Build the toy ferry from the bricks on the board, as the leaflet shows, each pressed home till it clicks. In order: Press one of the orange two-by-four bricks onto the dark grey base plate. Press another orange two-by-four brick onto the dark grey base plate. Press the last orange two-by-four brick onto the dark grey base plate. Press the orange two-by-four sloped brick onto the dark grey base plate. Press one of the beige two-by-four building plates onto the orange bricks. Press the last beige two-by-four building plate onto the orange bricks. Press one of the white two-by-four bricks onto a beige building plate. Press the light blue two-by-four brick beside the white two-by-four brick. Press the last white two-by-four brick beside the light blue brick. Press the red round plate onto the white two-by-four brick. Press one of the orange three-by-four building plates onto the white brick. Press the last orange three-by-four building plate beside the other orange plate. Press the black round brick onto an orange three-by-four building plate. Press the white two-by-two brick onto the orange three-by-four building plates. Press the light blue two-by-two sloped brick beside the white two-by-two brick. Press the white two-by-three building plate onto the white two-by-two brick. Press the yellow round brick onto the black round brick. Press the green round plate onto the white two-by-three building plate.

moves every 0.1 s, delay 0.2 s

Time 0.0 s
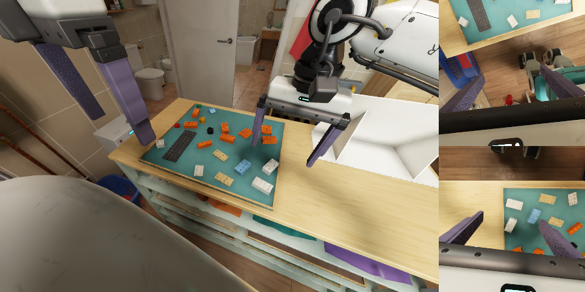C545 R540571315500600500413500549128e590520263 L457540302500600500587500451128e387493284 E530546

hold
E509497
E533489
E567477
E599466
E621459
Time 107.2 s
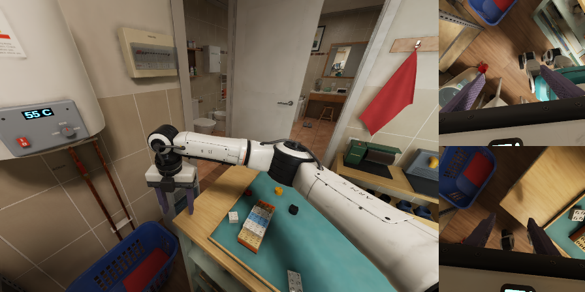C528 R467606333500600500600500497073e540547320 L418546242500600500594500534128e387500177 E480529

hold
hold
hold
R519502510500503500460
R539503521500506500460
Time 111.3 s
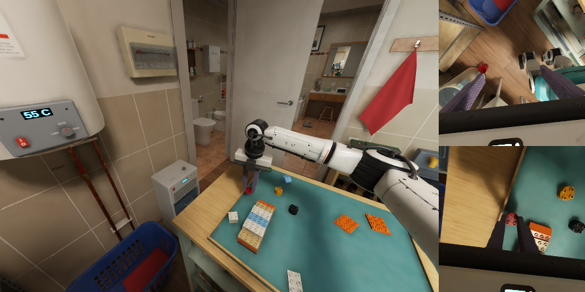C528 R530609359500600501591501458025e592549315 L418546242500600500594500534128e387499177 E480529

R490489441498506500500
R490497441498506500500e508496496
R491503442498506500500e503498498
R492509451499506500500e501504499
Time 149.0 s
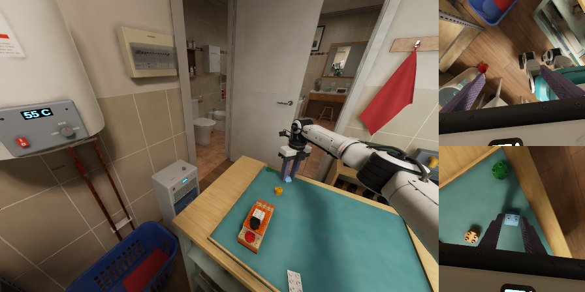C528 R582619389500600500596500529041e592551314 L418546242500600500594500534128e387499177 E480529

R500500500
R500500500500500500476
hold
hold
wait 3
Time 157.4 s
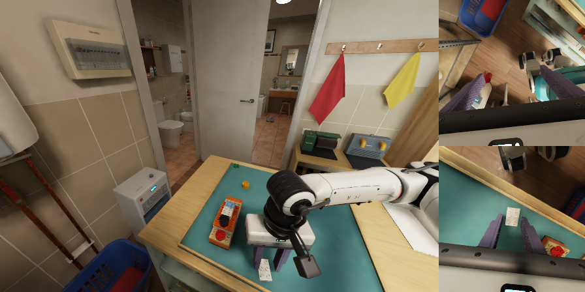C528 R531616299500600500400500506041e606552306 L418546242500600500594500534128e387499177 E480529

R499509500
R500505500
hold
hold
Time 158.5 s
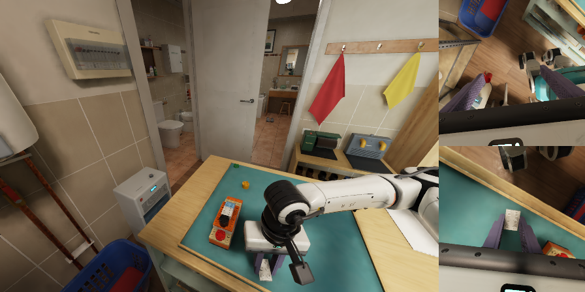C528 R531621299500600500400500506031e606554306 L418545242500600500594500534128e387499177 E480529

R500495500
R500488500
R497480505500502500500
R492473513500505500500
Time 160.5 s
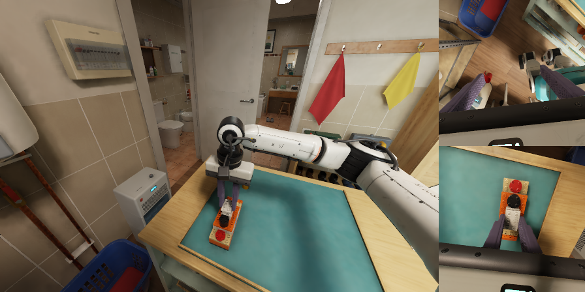C528 R507601334500600500406500535031e580546319 L418546242500600500594500534128e387499177 E480529

R501505500500501500500
R501505500
R500503500
R500504500
R500506500
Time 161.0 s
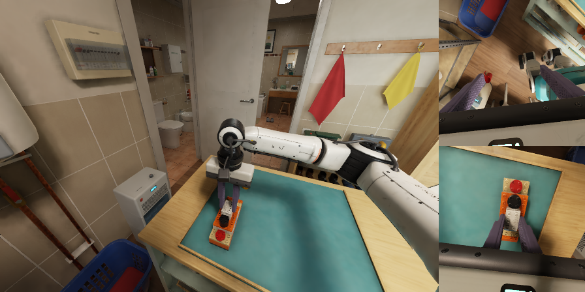C528 R508603334500600500407500536031e580547319 L418546242500600500594500534128e387499177 E480529

R500509500
R500512500
R500513500
hold
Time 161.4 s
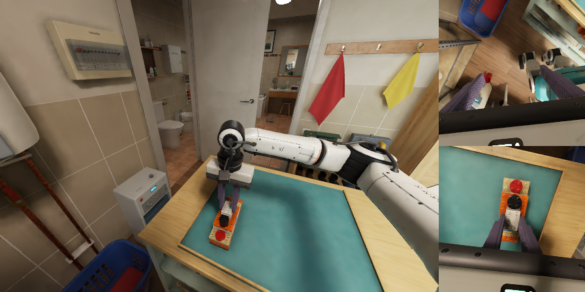C528 R507604334500600501407500536031e580548319 L418546242500600500594500534128e386500177 E480529

R500506500
R500501500
R500500500
hold
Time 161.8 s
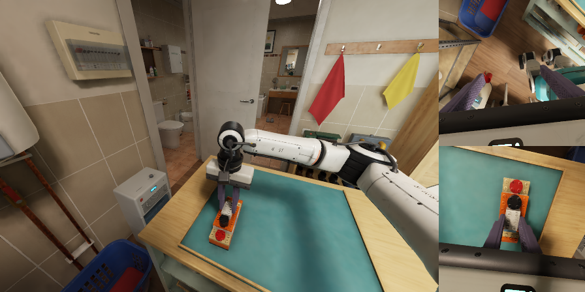C528 R507604334500600500407500536031e580548319 L418546242500600500594500534128e387500177 E480529

hold
R500500500500500500511
hold
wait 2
R500498500
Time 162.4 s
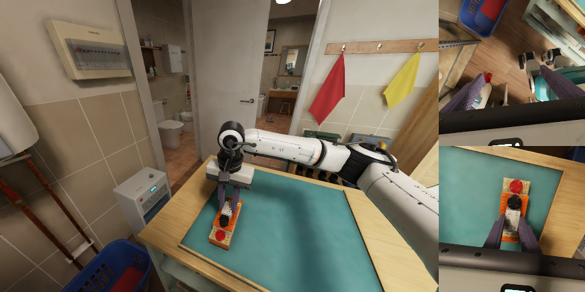C528 R507604334500600500407500536041e580548319 L418546242500600500594500534128e387499177 E480529

R500490500
R501483503500502500500
R508485516500511500500
R517491531499521500500
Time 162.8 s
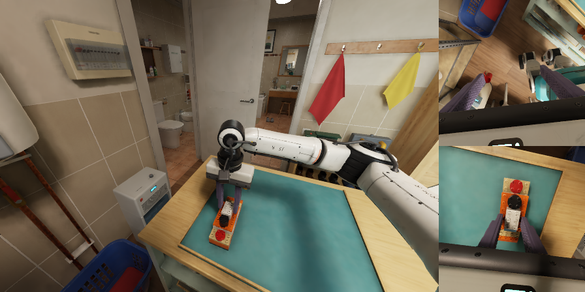C528 R508601334500600501407500536042e580546319 L418546242500600500594500534128e387499177 E480529

R523499542499527500500
R524507547500530500500
R525513548501531500500
R525517547501531500500
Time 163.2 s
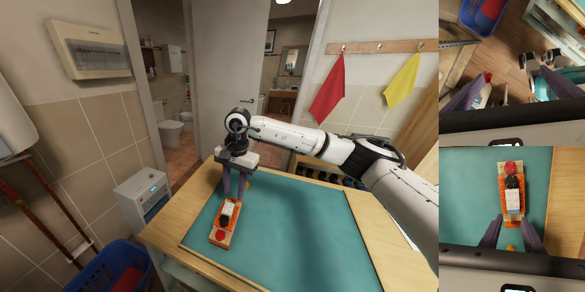C528 R515598349500600499424501565042e582545319 L418546242500600500594500534128e387499177 E480529

R524521545501532500500
R522525543501531499500
R517526535501526499500
R512523524502520500500
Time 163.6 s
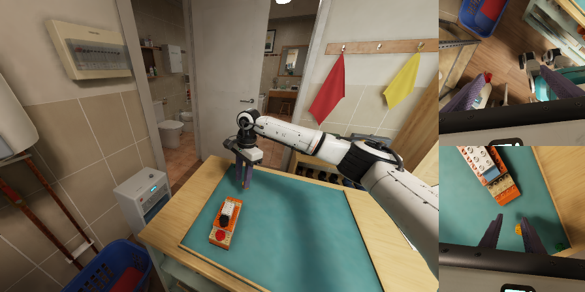C528 R526606369500600499463501593042e580548319 L418546242500600500594500534128e387499177 E480529

R506514513502511500500
hold
hold
hold
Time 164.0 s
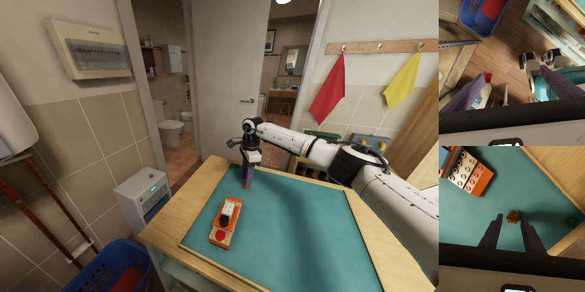C528 R530614378500600500486500599042e577550320 L418546242500600500594500534128e387499177 E480529

R501505500500501500500
R501510500500503500500
R501513500
R500513500
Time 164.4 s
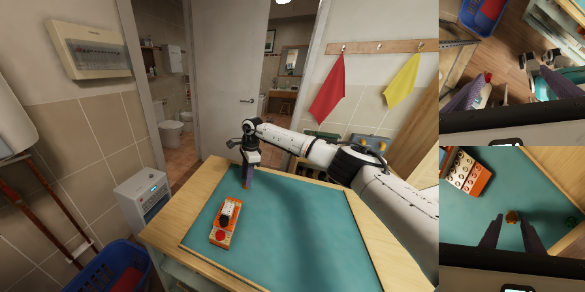C528 R530615378500600500487500599042e578551320 L418546242500600500594500534128e387499177 E480529

R500509500
hold
hold
hold
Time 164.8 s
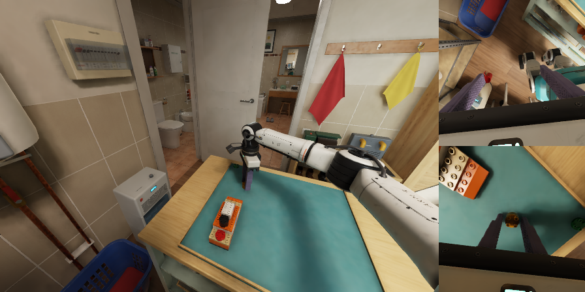C528 R530620378500600500489500599042e578552319 L418546242500600500594500534128e387499177 E480529

R500500500500500500476
hold
hold
hold
hold
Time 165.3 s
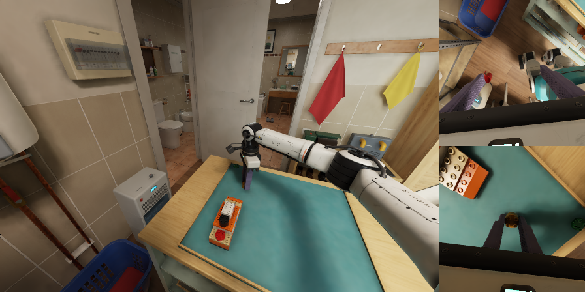C528 R530620378500600500489500599030e578552319 L418546242500600500594500534128e387499177 E480529

hold
R500495500
R500488500
R497480494500495500500
R491473483500487500500
R485470472500480500500
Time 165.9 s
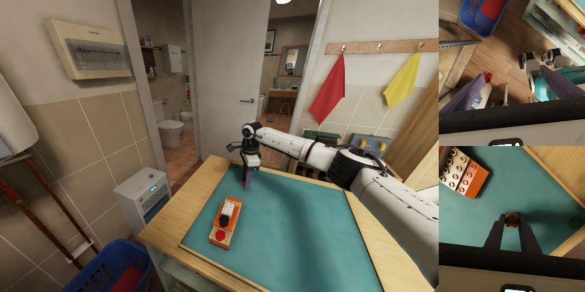C528 R530616377500600500488500599030e578550319 L418546242500600500594500534128e387499177 E480529

R482471463499476500500
R479476457499474500500
R477479454499474500500
R476483452499474499500
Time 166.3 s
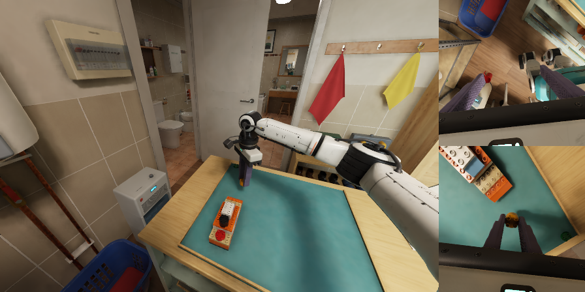C528 R523604364500600501458499591030e583546318 L418546242500600500594500534128e387499177 E480529

R476487452499474499500
R476491451498474500500
R475495450498474500500
R477500455499476500500e487497504
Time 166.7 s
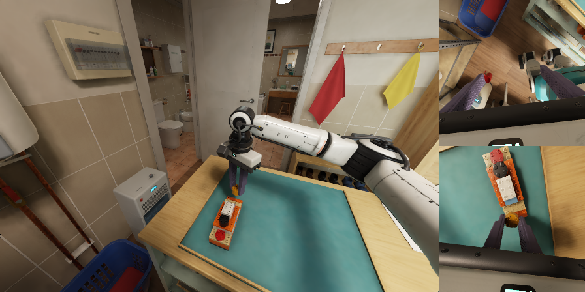C528 R513597343500600501426499567030e582545319 L418546242500600500594500534128e387499177 E480529

R481505464499480500500
R488506476499487500500
R495504490
hold
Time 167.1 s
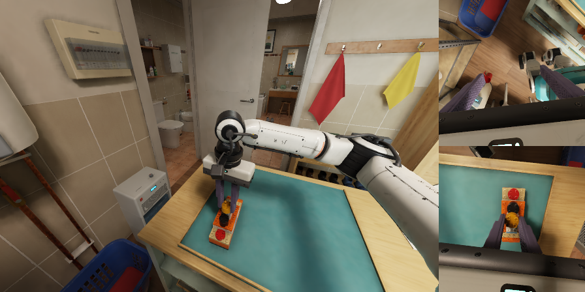C528 R505597326500600501408500539030e578544320 L418545242500600500594500534128e387499177 E480529

hold
hold
R500504500
R500507501
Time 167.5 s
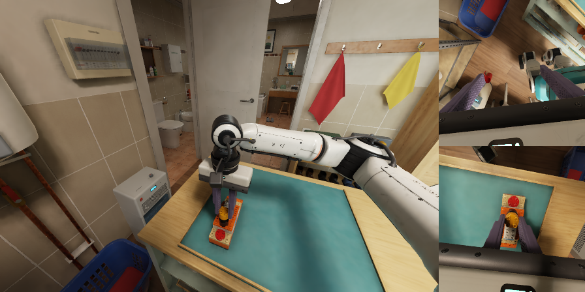C528 R504597324500600500407500537030e578544320 L418545242500600500594500534128e387499177 E480529

R500507501
R500505501
R500503500
R500502500
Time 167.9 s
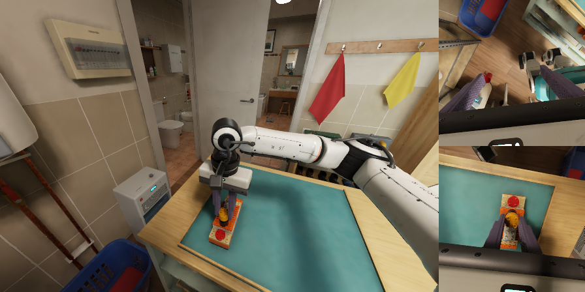C528 R504600325500600500407500538030e578545320 L418545242500600500594500534128e387499177 E480529

R500504500
R500506500
R500507500
R500508500
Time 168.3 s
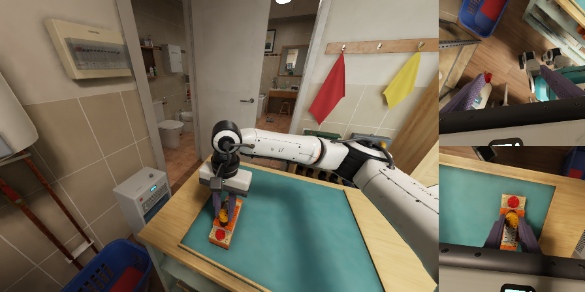C528 R504601325500600500407500538030e578546320 L418545242500600500594500534128e387499177 E480529

R500508500
hold
R500503500
R500500500
hold
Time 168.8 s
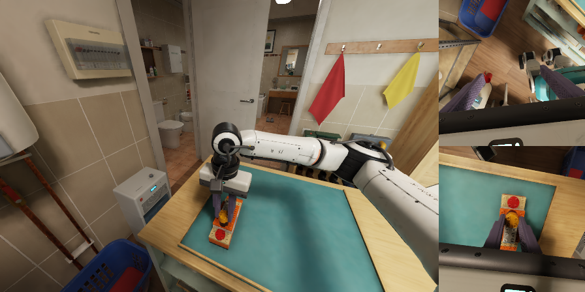C528 R504602325500600501407500538030e578546320 L418545242500600500594500534128e387499177 E480529

R500499500
hold
hold
hold
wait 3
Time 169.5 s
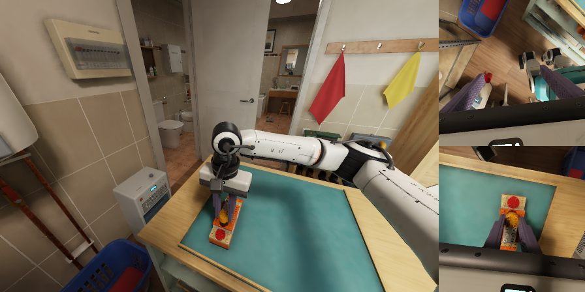C528 R504601325500600500407500538030e578546320 L418545242500600500594500534128e387499177 E480529

R499500500
R500501500
R500502500
hold
hold
R500500500
R500499500
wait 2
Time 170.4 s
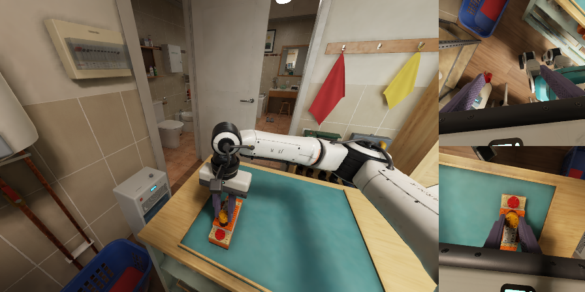C528 R504601325500600500407500538030e578546320 L418545242500600500594500534128e387499177 E480529

hold
R500499500500500500511
hold
hold
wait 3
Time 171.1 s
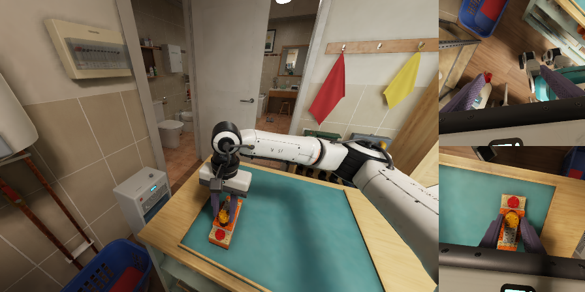C528 R504601325500600500407500538041e578546320 L418545242500600500594500534128e387499177 E480529

R500493500
R500479500
R500477500e499484501
R500488500e500488500
hold
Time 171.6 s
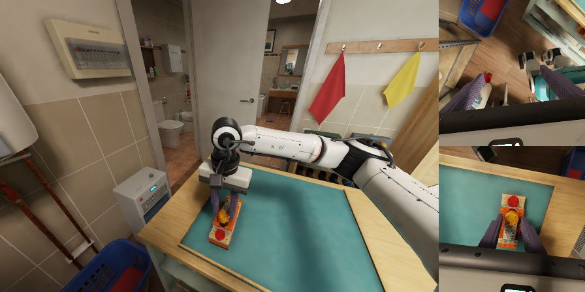C528 R504596325500600500407500537041e577542320 L418545242500600500594500534128e387499177 E480529

hold
hold
hold
hold
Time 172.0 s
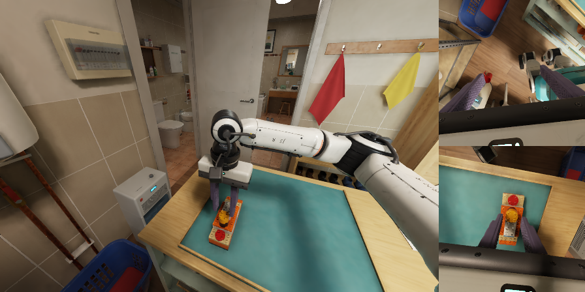C528 R504595325500600500407500538041e577542320 L418546242500600500594500534128e387499177 E480529

R500501500
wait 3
B500500503
B500500511
B500500523
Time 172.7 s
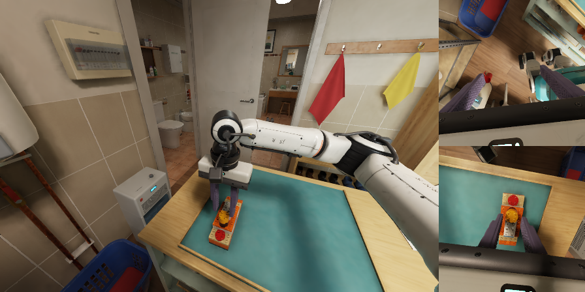C528 R504595325500600500407500537041e577542320 L418546242500600500594500534128e387499177 E480529

B500500535
L499500499 B500500545
R499500500 B500500554
B500500562
